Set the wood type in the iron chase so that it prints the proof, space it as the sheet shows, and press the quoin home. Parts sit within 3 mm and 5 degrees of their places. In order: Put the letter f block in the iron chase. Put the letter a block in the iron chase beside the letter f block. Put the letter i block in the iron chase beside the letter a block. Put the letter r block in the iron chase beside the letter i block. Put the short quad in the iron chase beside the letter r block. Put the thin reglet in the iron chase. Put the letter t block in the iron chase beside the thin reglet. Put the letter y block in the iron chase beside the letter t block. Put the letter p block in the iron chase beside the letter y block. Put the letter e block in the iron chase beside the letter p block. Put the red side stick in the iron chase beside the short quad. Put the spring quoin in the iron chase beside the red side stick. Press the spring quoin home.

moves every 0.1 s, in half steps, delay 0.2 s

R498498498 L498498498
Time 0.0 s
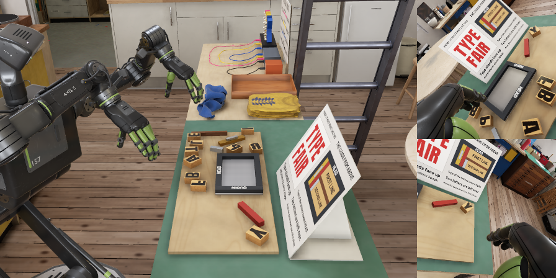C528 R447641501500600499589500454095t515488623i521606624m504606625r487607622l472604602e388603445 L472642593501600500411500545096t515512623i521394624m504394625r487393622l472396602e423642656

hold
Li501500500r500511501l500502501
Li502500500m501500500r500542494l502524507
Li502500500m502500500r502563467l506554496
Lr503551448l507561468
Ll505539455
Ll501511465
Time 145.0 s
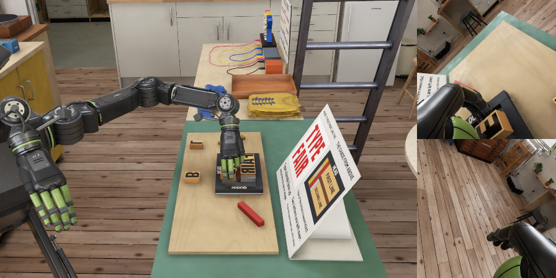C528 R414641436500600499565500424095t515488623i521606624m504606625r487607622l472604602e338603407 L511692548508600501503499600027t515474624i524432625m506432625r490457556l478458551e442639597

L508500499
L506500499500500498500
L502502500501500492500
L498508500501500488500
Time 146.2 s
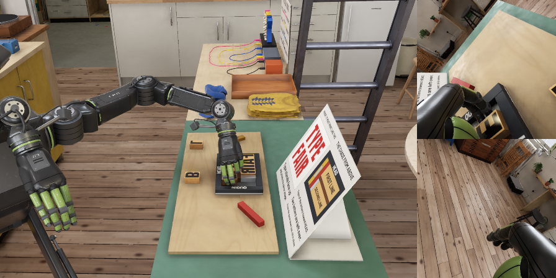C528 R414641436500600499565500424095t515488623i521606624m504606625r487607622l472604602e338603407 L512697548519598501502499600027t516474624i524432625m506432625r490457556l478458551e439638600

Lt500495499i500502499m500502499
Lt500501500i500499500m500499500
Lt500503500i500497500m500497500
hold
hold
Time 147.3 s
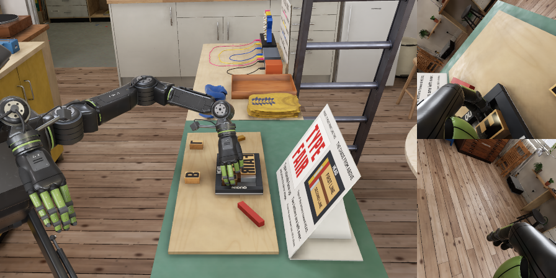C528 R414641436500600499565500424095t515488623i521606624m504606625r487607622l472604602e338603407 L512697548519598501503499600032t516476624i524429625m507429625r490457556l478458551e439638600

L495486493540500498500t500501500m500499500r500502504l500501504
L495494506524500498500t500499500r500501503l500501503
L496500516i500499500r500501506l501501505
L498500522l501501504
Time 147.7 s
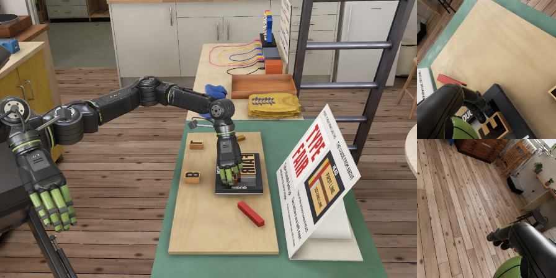C528 R414641436500600499565500424095t515488623i521606624m504606625r487607622l472604602e338603407 L511694548520594529504470595035t515479624i524429625m507429625r490458558l478459552e443638596

L498500522r500501505l501501504
L496498516r500500502
L497498510r500500501
L498498500
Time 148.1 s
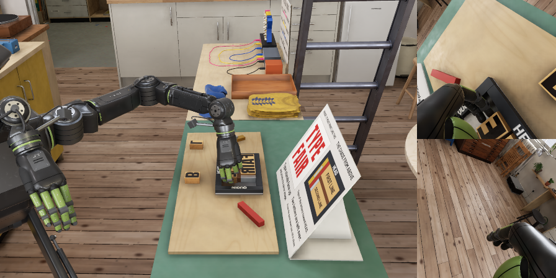C528 R414641436500600499565500424095t515488623i521606624m504606625r487607622l472604602e338603407 L511695552521593532504467594035t515478624i524428625m507428625r490459564l479461558e442638597

L499496490i499501500
L499478486
L499460486r500500501
L499466490l500500501
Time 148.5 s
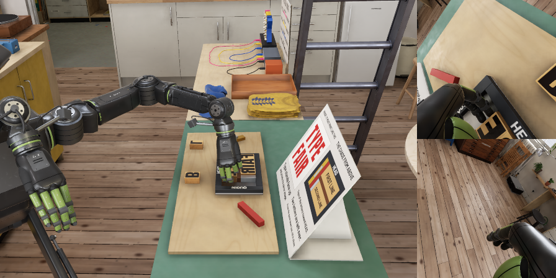C528 R414641436500600499565500424095t515488623i521606624m504606625r487607622l472604602e338603407 L511695552521593532504467594035t515478624i524428625m507428625r490459565l479461559e442637597

hold
hold
L498498500
hold
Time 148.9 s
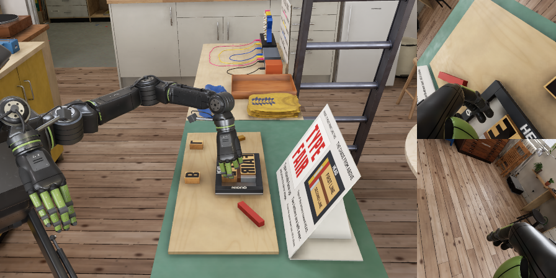C528 R414641436500600499565500424095t515488623i521606624m504606625r487607622l472604602e338603407 L511689551521593532504467594035t515478624i523428625m507428625r490459565l479461559e442638597

hold
hold
L496496500
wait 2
L498498500
hold
B500503500
B502512500
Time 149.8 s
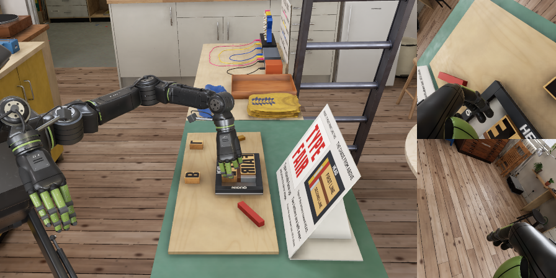C528 R414641436500600499565500424095t515488623i521606624m504606625r487607622l472604602e338603407 L511689551521593532504467594035t515478624i523428625m507428625r490459565l479461559e442638597

B504525500
B506536500
B507543500
B508545500
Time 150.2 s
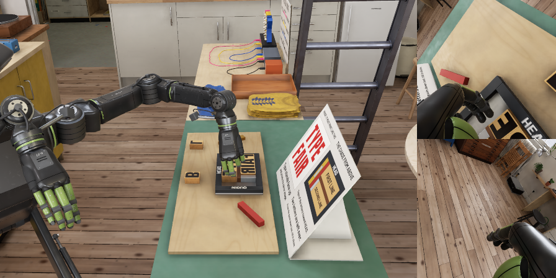C528 R417641438500600500565500424095t515488623i521606624m504606625r487607622l472604602e343603410 L514688553521592532503466594035t515478624i523428625m507428625r490459565l479461559e447638600

B507541500
B505532500
B503519500
hold
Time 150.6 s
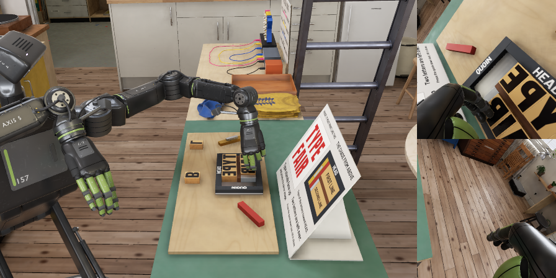C528 R436641450499600499565500424095t515488623i521606624m504606625r487607622l472604602e359603419 L532690564520593532504467594035t515478624i523428625m507428625r490459565l479461559e463638609

hold
hold
hold
hold
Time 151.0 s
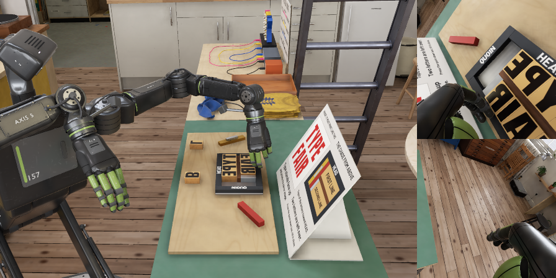C528 R439641451500600500565500424095t515488623i521606624m504606625r487607622l472604602e362603421 L535689565521592532504467594035t515478624i523428625m507428625r490459565l479461559e467637612

hold
hold
hold
hold
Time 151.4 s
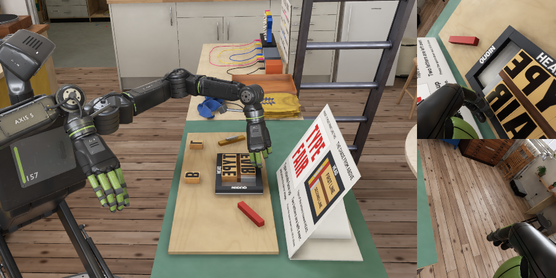C528 R439641452499600499565500424095t515488623i521606624m504606625r487607622l472604602e363603422 L536689566520593532504467594035t515478624i523428625m507428625r490459565l479461559e467638612

hold
L494492475493512507500
L491484449488524517500t500495499i500502499m500503499l500500499
L487480422484536523500t500496500i500504500m500504500l501500500
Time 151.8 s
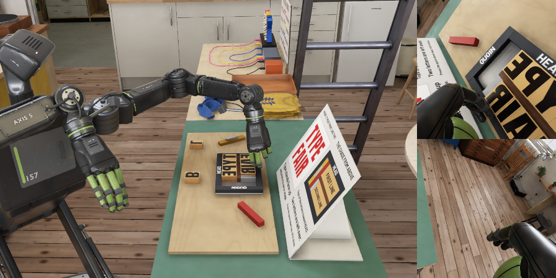C528 R439641451500600499565500424095t515488623i521606624m504606625r487607622l472604602e363603422 L536689566521593532504467594035t515478624i523428625m507428625r490459565l479461559e467638612

L483480408481544526500t500496500i500502500m500502500
L481484400482548524500t500491499i500504500m500504499r500500498l500500498
L482488398484548521500t500499500i500501500m500501500r500501500l499500500
L480496398487548515500t500494499i500504499m500504499r500500499l500500499
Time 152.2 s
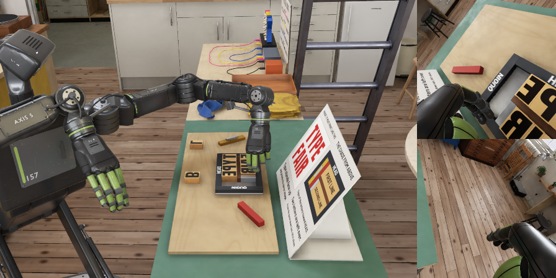C528 R439641451500600499565500424095t515488623i521606624m504606625r487607622l472604602e363603422 L533686550511598517532481593028t516474624i523431625m507431625r491459565l479461559e476641602

L480500396487550511500t499505501i500499500m500499501r499500502l500500502
L480508398491550507500m500499501
L479512402493546505500r500500501l500500501
L482512416498538502500e519504411
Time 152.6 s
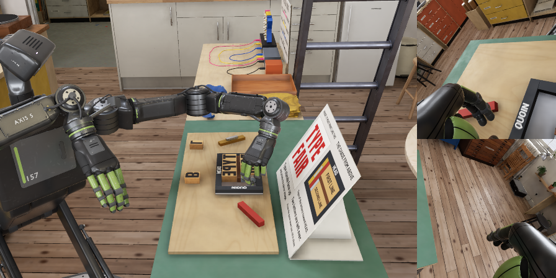C528 R439641451500600499565500424095t515488623i521606624m504606625r487607622l472604602e363603422 L529685527502600503566496575021t515469623i523434624m507434624r490460565l479461559e486645583

L484510436500530500500
L489504467500518500500
hold
hold
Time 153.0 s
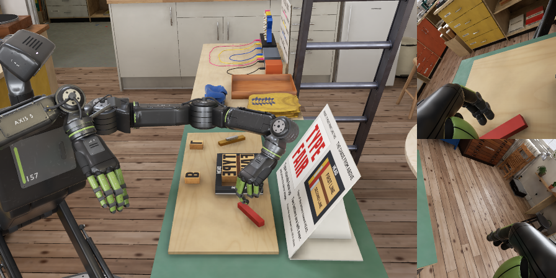C528 R439641451499600499565500424095t515488623i521606624m504606625r487607622l472604602e363603422 L525688508500600500585500553027t515474624i523432625m507432625r490460566l478461560e491646563

hold
L498498500
hold
L498506498
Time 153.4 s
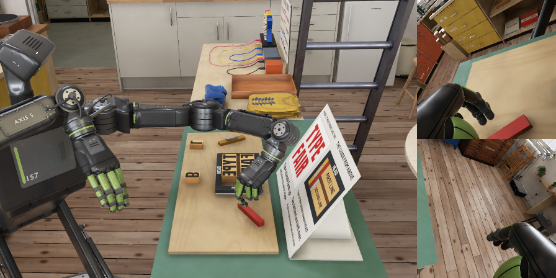C528 R439641452500600499565500424095t515488623i521606624m504606625r487607622l472604602e363603422 L525689507500600500586500550027t515474624i523432625m507432625r490460566l478461560e491647562

L496524496
L496534496
L496534498
L498530500
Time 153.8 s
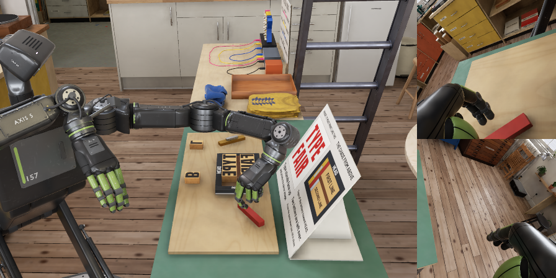C528 R439641451500600499565500424095t515488623i521606624m504606625r487607622l472604602e363603422 L525691506500600500586500550027t515474624i523432625m507432625r490460566l478461560e491648561

L498528500
L496520500
L496508500
hold
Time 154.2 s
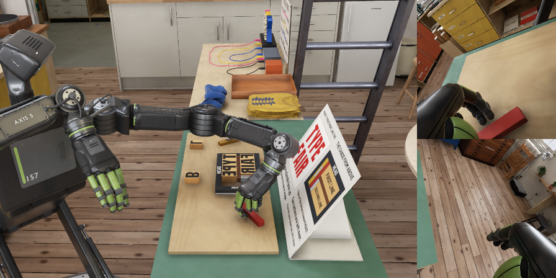C528 R439641451500600499565500424095t515488623i521606624m504606625r487607622l472604602e363603422 L525699506500600500586500550027t515474624i523432625m507432625r490460566l478461560e491651561

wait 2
Lt500495501i500503501m500505500
Lt500495500
Lt500494500i500504500m500506500
Lt500492500i500506500m500506500
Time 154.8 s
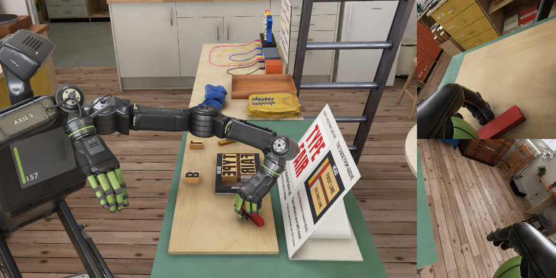C528 R439641451500600499565500424095t515488623i521606624m504606625r487607622l472604602e363603422 L525700506500600500586500550026t515474624i523432625m507433626r490460566l478461560e491651561

Li500506500m500506500
Lt500491499i500506500m500501500
Lt500496498i500507499
Lt501487497i500504499m499505498
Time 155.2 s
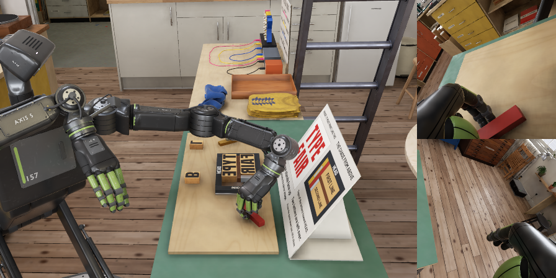C528 R439641451500600499565500424095t515488623i521606624m504606625r487607622l472604602e363603422 L525700506500600500586500550018t515472626i523439626m507439626r490460566l478461560e491651561

Lt502481494i499506497m499509496r500500497l501500497
Lt502475492i498508496m499511495
Lm500510496r500500497
Li498509497r500500497l501500497
Lt502477493
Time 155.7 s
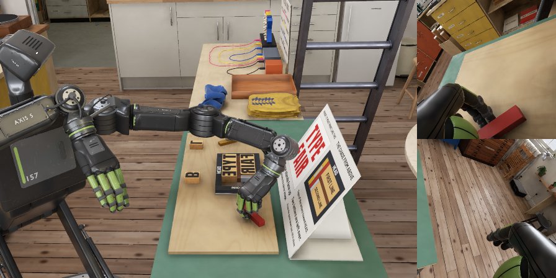C528 R439641451499600499565500424095t515488623i521606624m504606625r487607622l472604602e363603422 L525700506500600500586500550015t515470625i524440625m506440626r490460564l479461557e491651561

Lr500500497
Li499509497r500500497l500500498
L496496500
L496472500r499499497l500499498
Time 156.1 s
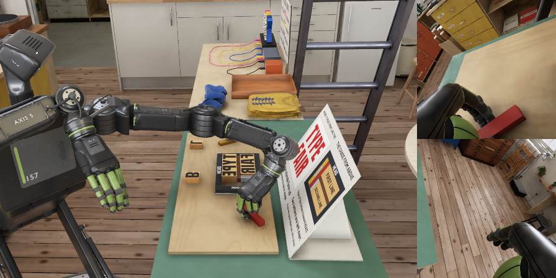C528 R439641451500600499565500424095t515488623i521606624m504606625r487607622l472604602e363603422 L525700506500600500586500550015t515470625i523440625m507440626r491460560l480461554e491651561

L496444504498496500500
L491432529500478500500
L489438557500456500500r500499499l500499499e484472601
L484458579500436500500
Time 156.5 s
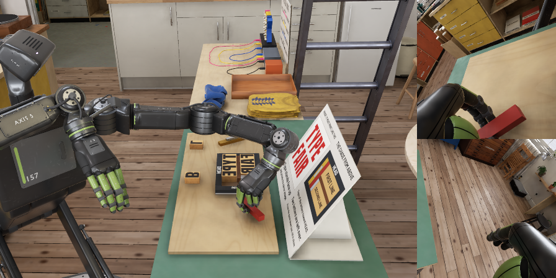C528 R439641451499600500565500424095t515488623i521606624m504606625r487607622l472604602e363603422 L525693507500600500585500553015t515470625i524440625m507440626r490459557l479460552e491649562

L481480591500424502500
L481498595500420502500r500499499l500499499
L481510591500422500500
L482516579500432500500
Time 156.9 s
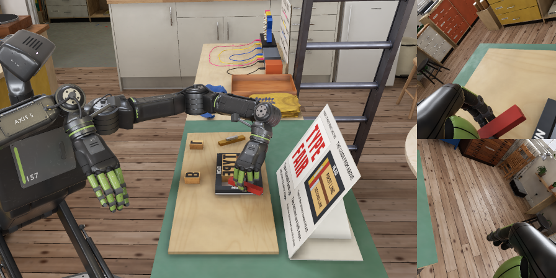C528 R439641452499600499565500424095t515488623i521606624m504606625r487607622l472604602e363603422 L522686524500600500549500587015t515470625i524440625m507440626r490458557l478459551e484644589

L486516563500448500500
L493508535500470500500
L497502512
hold
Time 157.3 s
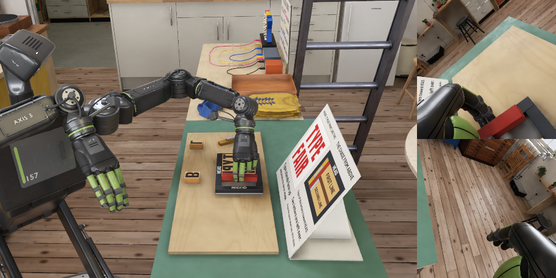C528 R439641451500600499565500424095t515488623i521606624m504606625r487607622l472604602e363603422 L519690540500600501506499600015t515470625i524440625m507440626r490458556l478458551e468637611

hold
hold
hold
L498498500500500496500
L500502502501502490500
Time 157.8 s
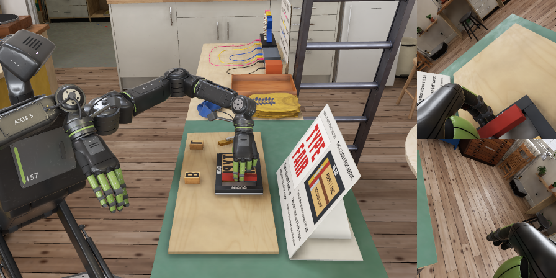C528 R439641451500600499565500424095t515488623i521606624m504606625r487607622l472604602e363603422 L519690541500600501504499600015t515470625i524440625m507440626r490458556l478458551e466637612

L499506506502502484500
L497508506502502482500
L498508504501500486500
L498508502501500494500
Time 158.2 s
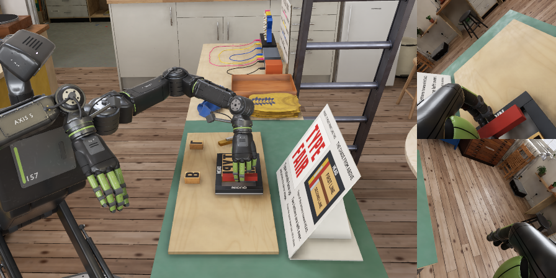C528 R439641451500600499565500424095t515488623i521606624m504606625r487607622l472604602e363603422 L519691541507600501505499600015t515470625i524440625m507440626r490458556l478458551e465636614

L498508502
L496508500500500498500
L492504499
L488500501
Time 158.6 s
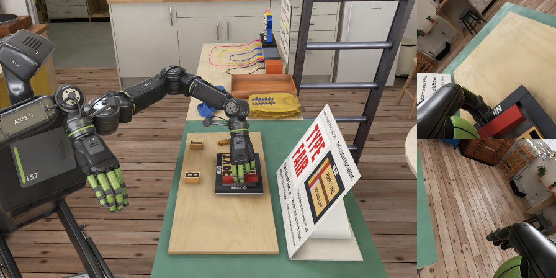C528 R439641451500600499565500424095t515488623i521606624m504606625r487607622l472604602e363603422 L520693542513599502505498600015t515470625i524440625m507440626r490458556l478458551e463635615

L488498501
L490498499500500504500
L498502498500502518500
L502504498501502528500
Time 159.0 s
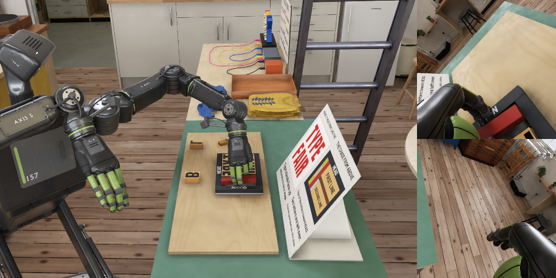C528 R439641451500600499565500424095t515488623i521606624m504606625r487607622l472604602e363603422 L518694542514599502505497600015t515470625i524440625m507440626r490458556l478458551e462634616

hold
L498498498501500506500
hold
L496498500
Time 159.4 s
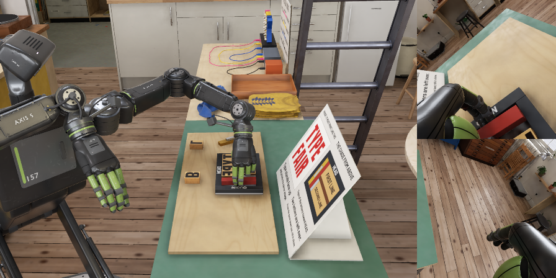C528 R439641451499600499565500424095t515488623i521606624m504606625r487607622l472604602e363603422 L518695542501600502506498600015t515470625i524440625m507440626r490458556l478458551e466636613

Lt502485496i499506498m499507497
Lt500497499i500501499m500502499
Lt500502500i500498500m500499500
Lt500503500i500496500m500496500
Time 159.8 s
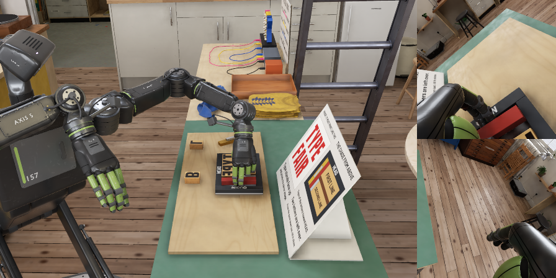C528 R439641451500600499565500424095t515488623i521606624m504606625r487607622l472604602e363603422 L518695542500600502505498600015t515470625i524440625m507440626r490458556l478458551e466636612

Lt500505499i500493500m500492500r500500501l500500501
Lt501503499i500492500m500492500r500500503l500502504
Lm500493500r500501504l500501503
Lt501502500i500493501m500495501r500502507l501502505
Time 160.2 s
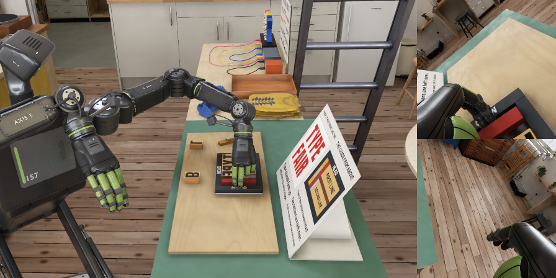C528 R439641451500600499565500424095t515488623i521606624m504606625r487607622l472604602e363603422 L518695542500600503506497600021t514473625i524437625m507437625r490458556l478458551e466636612

Lt502501500i500493502m500496501r500500504l500500503
Li501493502r500500504l500500503
Li501494501r500500502l500500502
Li501495501
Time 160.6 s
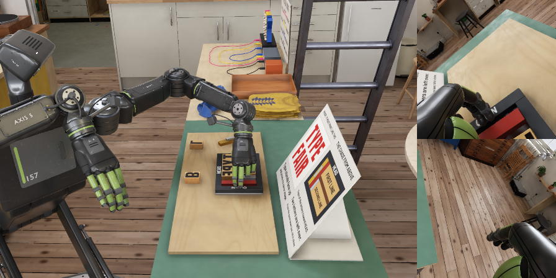C528 R439641452500600499565500424095t515488623i521606624m504606625r487607622l472604602e363603422 L518695542500600502506498600026t515473624i523433625m506432625r490459563l478460556e466636612

L498502498506500501500r500500502
L499498492524500500500m499500501r500500502l501500501
L499498488540500498500
L501498488547500496500t500500501i501498501m500501501
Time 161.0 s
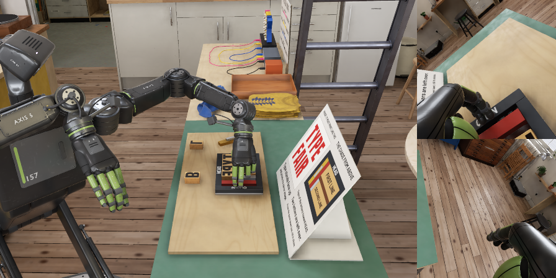C528 R439641452500600499565500424095t515488623i521606624m504606625r487607622l472604602e363603422 L518694542500600506506494600027t516473624i524431625m507431625r490459565l478460558e467637612

L502500496543498496500t499499500m500501500l500501501
L503502510526498498500
L504504522i500498501m500502500
L503506528i500499501m500501500
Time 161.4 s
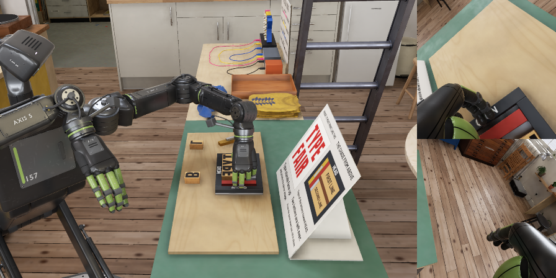C528 R439641451500600499565500424095t515488623i521606624m504606625r487607622l472604602e363603422 L518693541502594534504466594027t515473624i524431626m506432626r490459566l479461559e474640605

L500504522
L497498514500500498500i499503499
L497496508
L498496496i500503499m501501499
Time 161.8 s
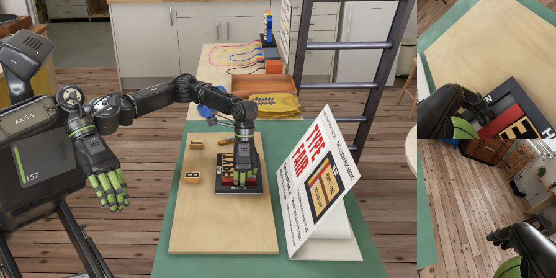C528 R439641452499600499565500424095t515488623i521606624m504606625r487607622l472604602e363603422 L519694546501593536504464593026t515473624i524430627m506433626r490459566l479461560e473640606

L497492488
L497474486
L499462492490500499500
L498468500470500501500m499500500
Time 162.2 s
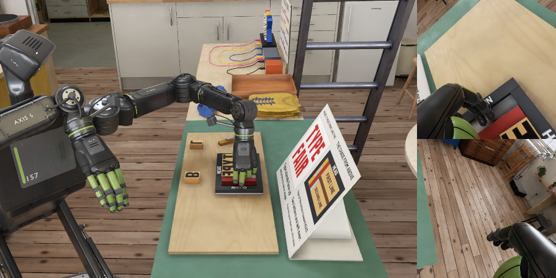C528 R439641451500600499565500424095t515488623i521606624m504606625r487607622l472604602e363603422 L519693545502593536504464593024t515473624i524433625m507434625r490459566l479461560e473640606

L497478508453500504500
L499486512452498501500
L501492508462498500500
L500496502480500500500
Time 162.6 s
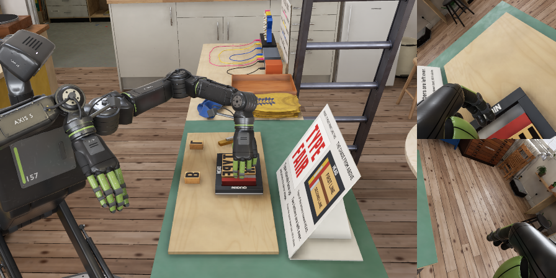C528 R439641451500600499565500424095t515488623i521606624m504606625r487607622l472604602e363603422 L519687544500599513505487599024t515473624i524434625m506434625r490459566l479461560e469637610

hold
hold
L498496500
L497496510500498500500t500496500i500505500m500504500
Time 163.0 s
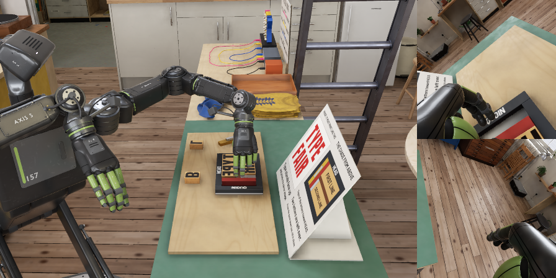C528 R439641451500600499565500424095t515488623i521606624m504606625r487607622l472604602e363603422 L519687545500600500505500600024t515473624i524434625m506434625r490459566l479461560e465635614

L497492536500492500500
L496488566500488500500t500496500i500505500m500504500e461492530
L495486592500484500500t500499500i499501500m501500500
L496488608500480500500t500495499i499503499m500502499r500500499l500500499
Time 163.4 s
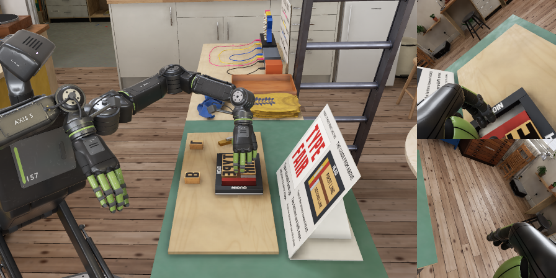C528 R439641451499600499565500424095t515488623i521606624m504606625r487607622l472604602e363603422 L519686550500600500501500600017t515469624i524438626m506437625r490459566l479461560e463634616

L495490614502478500500t500501500i500501500m501500500l501500500
L495492614502478500500t500495498i500504499m500503499l500500499
L495496614500478500500t501489497i499506498m500505498r500500497l501499498
L495500614500478500500t501485495i499507497m499507497l501500497
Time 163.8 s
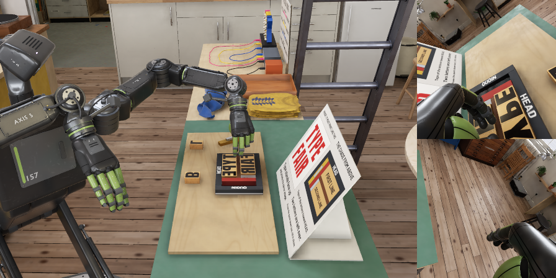C528 R439641452500600499565500424095t515488623i521606624m504606625r487607622l472604602e363603422 L518684574500600500486500599013t515467624i524440625m507438625r490459566l479461559e450631624

L495504614502478500500t500505502i500497501m500498502r499500500l501500500
L495508612502480502500t499507503i501496502m500497502r500500502l500500502
L497512612500480500500t499510503i501495502m500496502l500500502
L498512606500480500500
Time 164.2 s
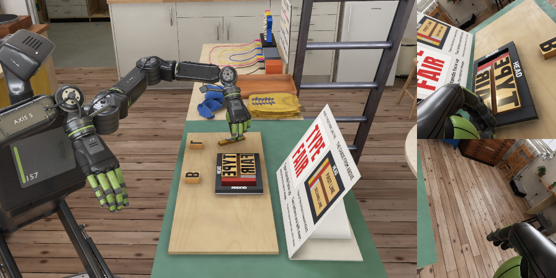C528 R439641452500600499565500424095t515488623i521606624m504606625r487607622l472604602e363603422 L517685599500600500469500595003t516461622i523443624m506442624r490460564l479461558e440630628

L498512588502482500500r500500501l500500501
L498510564502488500500i500499500
L497504532502494500500
hold
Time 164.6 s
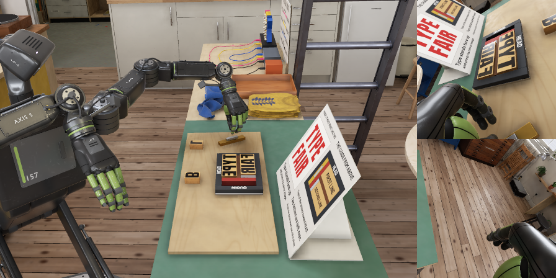C528 R439641452500600499565500424095t515488623i521606624m504606625r487607622l472604602e363603422 L517688621500600499456501590012t515467624i524440625m506439625r490459566l479461559e437633630

hold
hold
hold
hold
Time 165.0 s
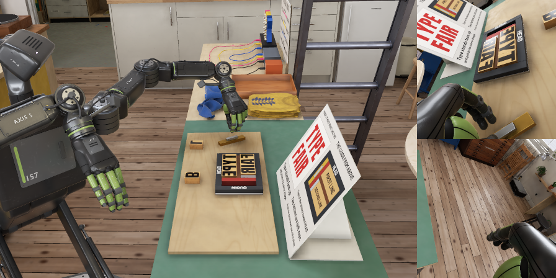C528 R439641452500600499565500424095t515488623i521606624m504606625r487607622l472604602e362603422 L517689623500600500455500589013t515467624i524439625m506439625r490459566l479461560e437633630

L502498498
L502498496
hold
hold
hold
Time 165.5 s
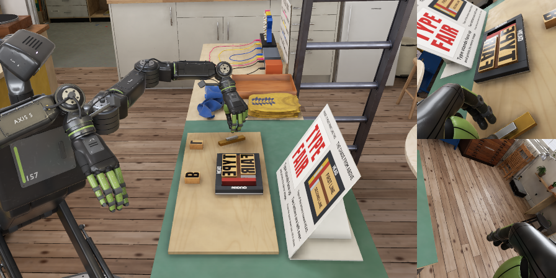C528 R439641452500600499565500424095t515488623i521606624m504606625r487607622l472604602e363603422 L517689623500600500455500589013t515467624i524439625m506439625r490459566l479461560e438633630

L496518498
L492538495
L494542495
L498534498
L500518498
